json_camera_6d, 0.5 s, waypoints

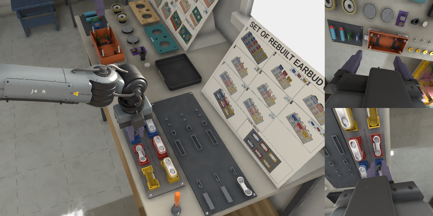R -79 74 905, 1 66 75, -91 31 -27, 18. L -241 -382 1141, 0 66 75, 36 70 -61, 94. Base. Camera 1552, 0 -66 -75
{"right": {"position": [-0.079, 0.074, 0.905], "rotation": [0.409, 0.685, -0.602, -0.912, 0.312, -0.266], "gripper": 0.018}, "left": {"position": [-0.241, -0.382, 1.141], "rotation": [0.931, -0.275, 0.239, 0.364, 0.700, -0.614], "gripper": 0.094}, "base": [0.000, 0.000, 0.000]}

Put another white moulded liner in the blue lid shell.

{"right": {"position": [-0.084, 0.085, 0.925], "rotation": [0.361, 0.699, -0.617, -0.933, 0.275, -0.234], "gripper": 0.015}, "left": {"position": [-0.241, -0.382, 1.141], "rotation": [0.931, -0.275, 0.238, 0.364, 0.700, -0.614], "gripper": 0.094}, "base": [0.000, 0.000, 0.000]}
